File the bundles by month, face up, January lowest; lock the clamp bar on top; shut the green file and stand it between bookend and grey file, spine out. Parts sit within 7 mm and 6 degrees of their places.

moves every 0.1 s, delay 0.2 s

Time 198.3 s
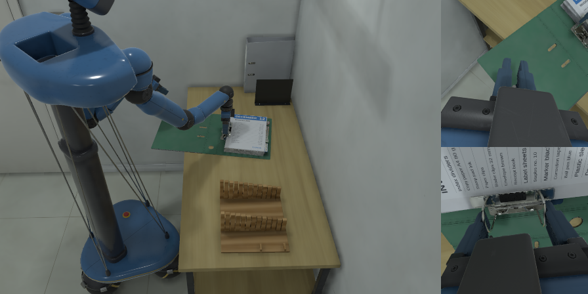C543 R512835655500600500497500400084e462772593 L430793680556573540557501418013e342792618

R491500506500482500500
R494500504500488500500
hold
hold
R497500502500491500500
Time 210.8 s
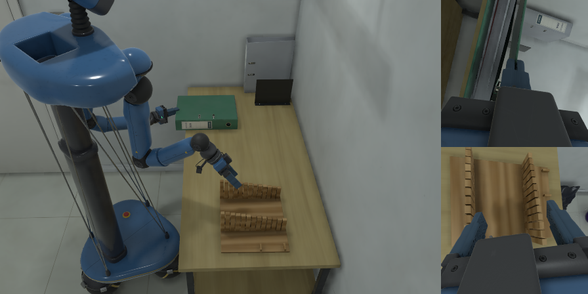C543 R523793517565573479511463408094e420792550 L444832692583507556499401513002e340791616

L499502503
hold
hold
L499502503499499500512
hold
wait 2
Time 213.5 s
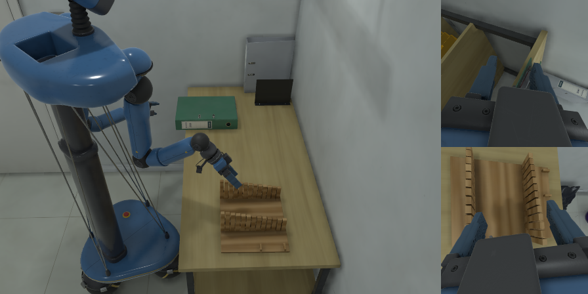C543 R523793517565573479512463408094e420792550 L409842710550546574528411536053e335790605

L444513531489496502500
L442509526492498497500
L440505520496499493500
L439500513502499490500
L438497506507498489500
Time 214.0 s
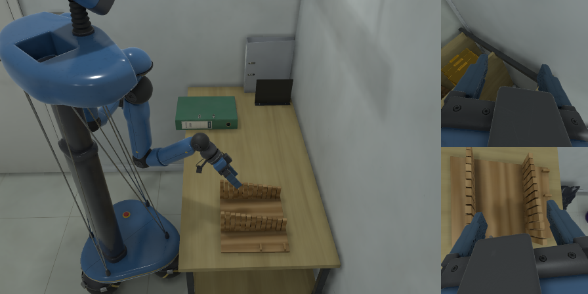C543 R523793517565573479512463408094e420792550 L376849727540564566530423557078e346791611

L437494500512496489500
L436491494516493489500
L436489490519490491500
L436488486521487492500
L438487483521485494500
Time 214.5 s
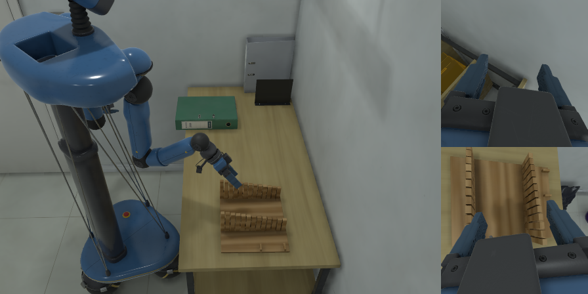C543 R523793517565573479512463408094e420792550 L342846727546540579509409541078e350792616

L441487482520484497500
L455490485515486498500
L469493489510490499500
L484496494506494500500
L494499498
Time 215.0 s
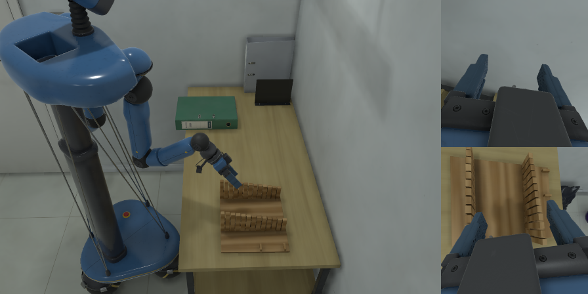C543 R523793517565573479512463408094e420792550 L313840718526507596495400508078e350792620

hold
hold
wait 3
L501500500
hold
hold
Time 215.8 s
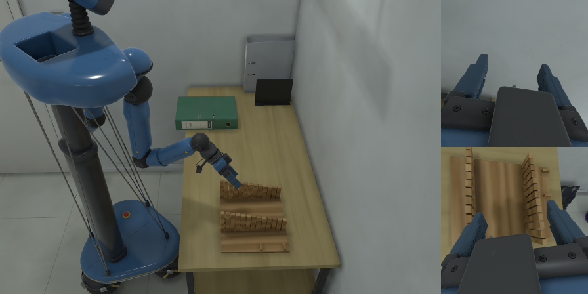C543 R523793517565573479512463408094e420792550 L310839717522503597495400505078e349792620

hold
B500500498
B499499492
B497497481
L500500500 B495496469
B493495458
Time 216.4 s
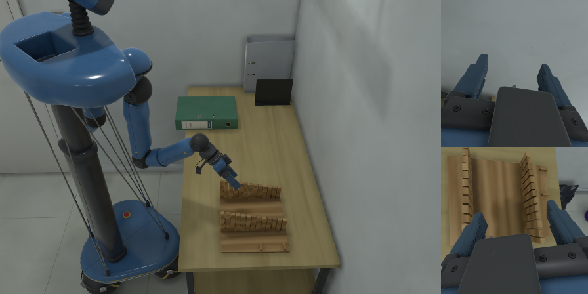C543 R522793514564573478510463408094e420792550 L313840718524503597495400505078e350792620

B492494449
B490492441
B489492435
B489491429
B488491425
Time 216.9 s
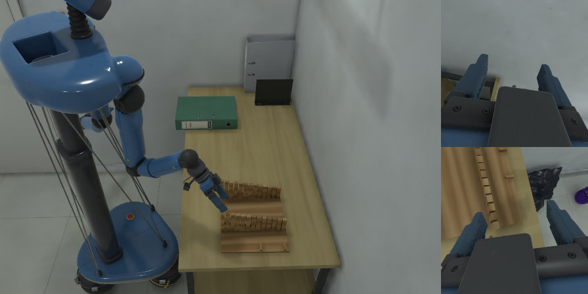C543 R508793482559573466493463407094e415792537 L341840721542503591496400506078e358792619

B488491423
B487491423
B488491425
B488491428
B489492432
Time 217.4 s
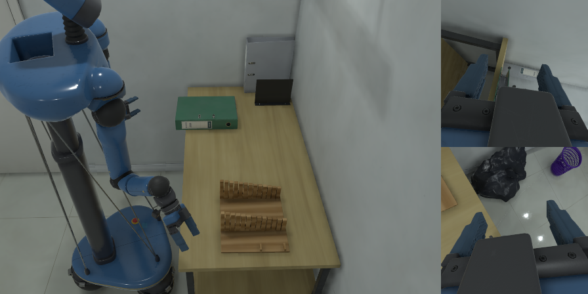C543 R479793442548573452469463412094e402792519 L380840717564503577498400506078e371792613

B490493439
B492494447
B494495456
B495496466
B496497478
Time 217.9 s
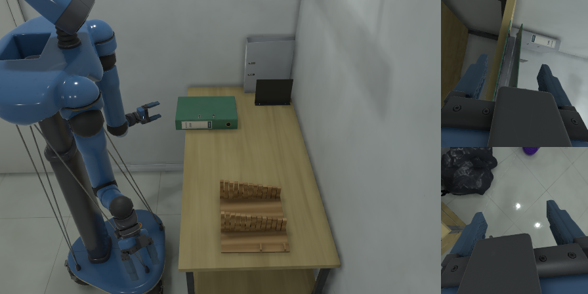C543 R441793411534573441447463424094e388792506 L417839703582503558499400507078e380792605

B498498489
hold
hold
hold
hold
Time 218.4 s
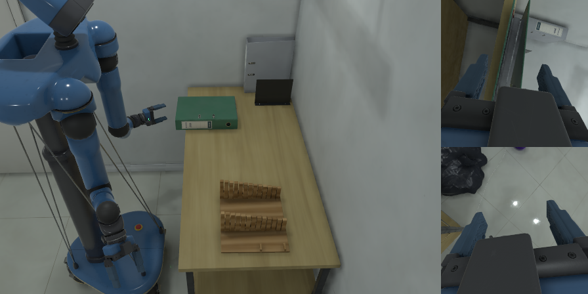C543 R431793406531573439443463427094e383792503 L424839698585503553500400507078e382792602

hold
L502499500
L512499500
L522500500
L527500500
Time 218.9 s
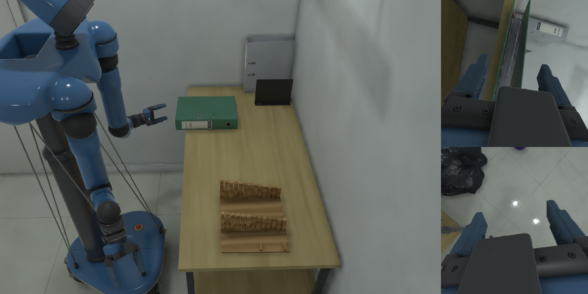C543 R431793406531573439443463427094e383792503 L425839699585503553500400507078e382792602

L526499501
L516499501
hold
hold
hold
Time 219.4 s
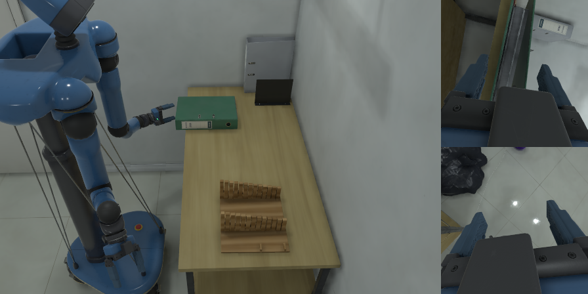C543 R432793406531573439443463427094e383792503 L437839699585503553500400507078e382792602

hold
hold
L503500502
L508500505
L513500508
L518501511
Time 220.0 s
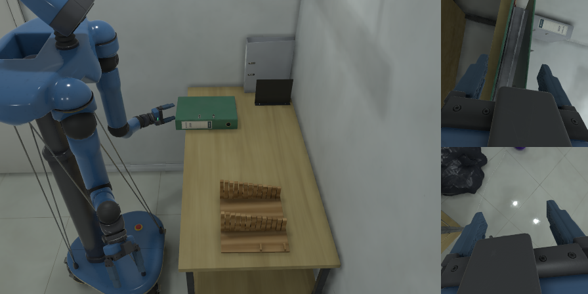C543 R431793406531573439443463427094e383792503 L437839700585503553500400507078e382792603

L520501513
L519501512
L514500509
L509500505
L505499502
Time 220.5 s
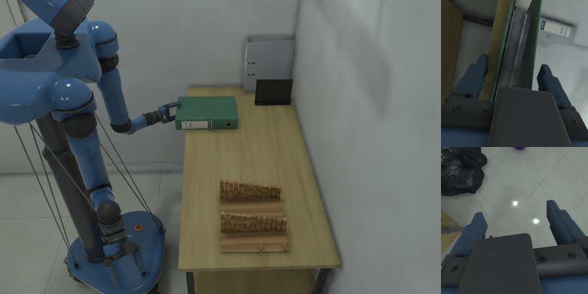C543 R431793406531573439443463427094e383792503 L446840705585503553500400507078e383792610

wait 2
L499500500500500500460
L499500500500500500460
L500500500500500500460
hold
L500500500500500500460
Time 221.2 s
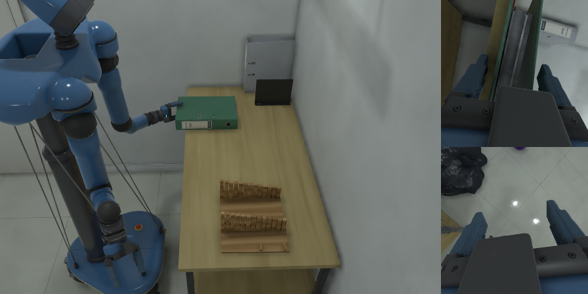C543 R431793406531573439443463427094e383792503 L449840707585503553500400507078e384792612

L500499500500500500490
L500499500500500500490
L500499500500500500490
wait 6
L499498500
hold
hold
L500494500500500501500
L501489500500500503500
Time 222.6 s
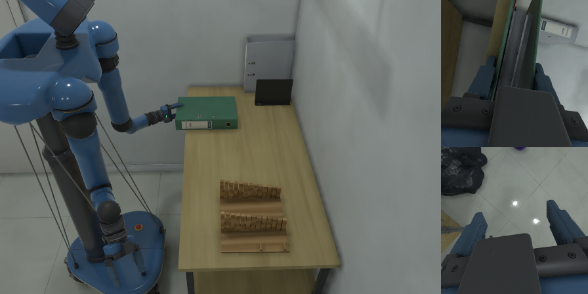C543 R432793406530573439443463427094e383792503 L449840707585503553500400507056e384792612

L502480500499500506500
L503473500499500509500
L506463500500500512500
L508456499500500513500
L510452500501500514500
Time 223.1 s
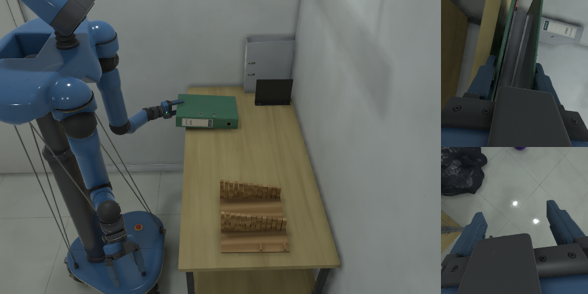C543 R432793407531573439443463427094e383792503 L449835707584510553507401508056e382792605

L509451500501501513500
L506452500500501514500
L502453500500500514500
L499457500501500514500
L497461500501500512500
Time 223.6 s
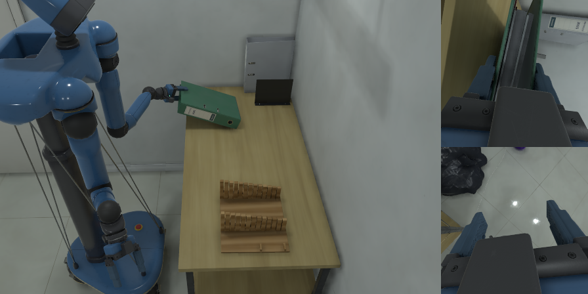C543 R432793407530573439443463427094e383792503 L454810707577537552539408509056e381792601

L496470499500500509500
L497479499500500505500
L498488499500500502500
hold
hold
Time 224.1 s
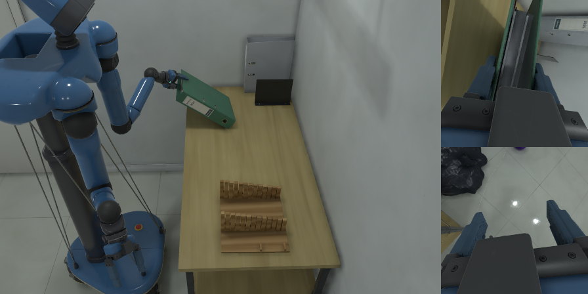C543 R432793407530573439443463427094e383792503 L453794707566554552559420509055e384792608

hold
R499499499
R499497499e500496500 Le499496498
R499494499e500492500 Le498493497
R499491499e500490501 Le498490496
R499489499e500488500 L498497498e498488495
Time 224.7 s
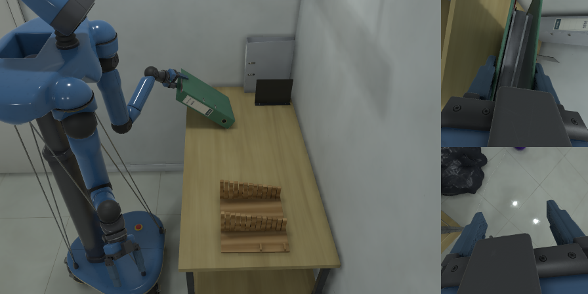C543 R432792407530573439443463427094e383791503 L453794707565555552559420509055e384791609

R499486499e500485500 Le497485495
R499484499e500483500 Le498483495
R499482499e500481500 L499497498e498482495
R499481499e500480500 Le498480495
R499480499e500479500 Le498479496
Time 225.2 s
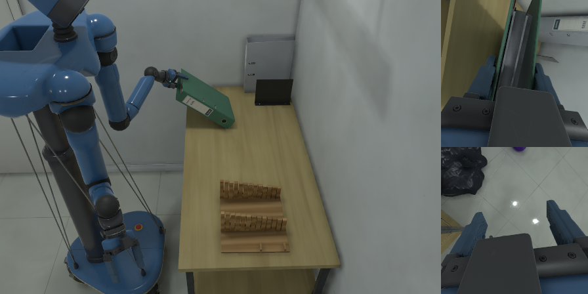C543 R432786407530573439443463427094e383784503 L453794707566554553559420509055e383784606

R500480499e500479500 Le498479496
R500480499e500479500 Le499479497
R500480498e500480500 Le499479498
R499480498e500480500 Le499480498
R499481499e500480501 Le499480498
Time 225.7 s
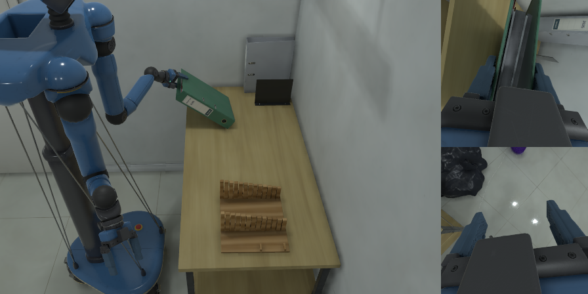C543 R432774407531573439443463427094e383773503 L453794707566554553559420508055e382773604

R499483499e499481501 Le500481499
R500485499e500483501 Le500483499
R500486499e500486500 L499496498e500486500
R500488499e500489500 Le500489500
R499491499e500491500 Le500491500
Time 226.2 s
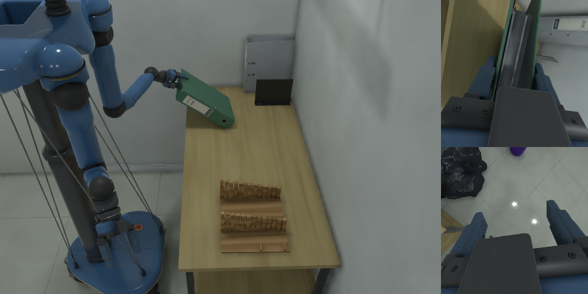C543 R432763407531573439443463427094e383762503 L453794707566554553559419508055e381762603

R499494499e500494500
R499497499e500497500
hold
hold
L498493498499500501500
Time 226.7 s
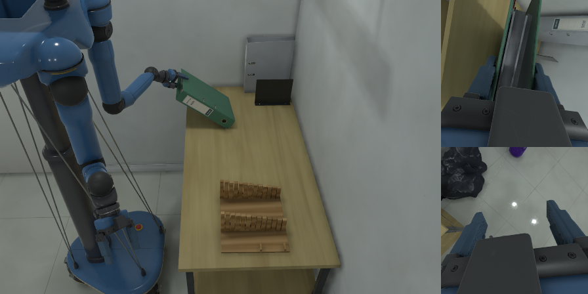C543 R431759407530573439443463427094e383758503 L453794707566554553559420508055e381758603

L497488498499500503500
L496482499499500506500
L495477499499500509500
L494472499499500512500
L493470499499500513500
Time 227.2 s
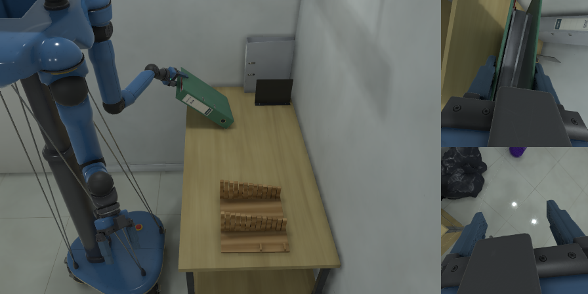C543 R432759407530573439443463427094e383758503 L453791707564557552562422509055e382758604

L495471499500501513500
L497473499500501513500
L500475499500501514500
L502477499499500514500
L504479499499500513500
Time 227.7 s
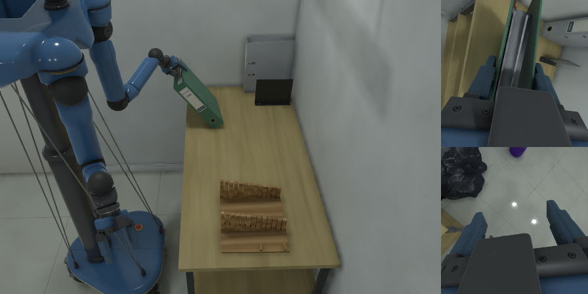C543 R432759407531573439443463427094e383758503 L451778707547572551580441510055e385758611

L507481499499501513500
L512483499500501513500
L516485498500500513500
L521487498499500513500
L525489498499501513500
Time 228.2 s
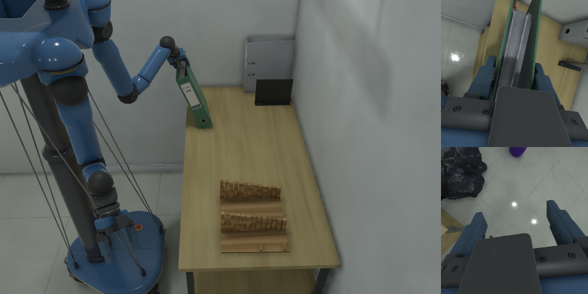C543 R432759407530573439443463427094e383758503 L453769707525583550593466510055e396755622

L526492499499501511500
L525493499499501509500
R499500498 L521494498500501507500
L516495498500500505500
L511495498499500503500
